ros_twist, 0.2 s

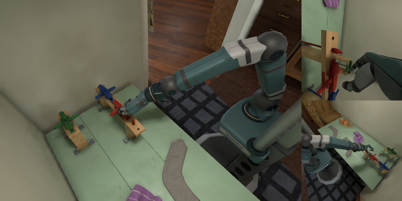R 409 584 240, 78 26 -58, -32 95 0, 23, tips 15 20 125, 15 73 126, 7 43 74. Base. Camera -32 755 854, 50 -37 -78, -59 -81 0

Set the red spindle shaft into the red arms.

twist: {linear: {x: -0.195, y: -0.020, z: -0.045}, angular: {x: 0.01, y: -0.02, z: 0.26}}
gripper: {position: 0.024}
thumb: {thumb_x: 0.000, thumb_y: 0.000, thumb_z: 0.000}
index: {index_x: 0.000, index_y: 0.000, index_z: 0.000}
middle: {middle_x: 0.000, middle_y: 0.000, middle_z: 0.000}
cmd_vel: {linear: {x: 0.000, y: 0.000}, angular: {z: 0.00}}
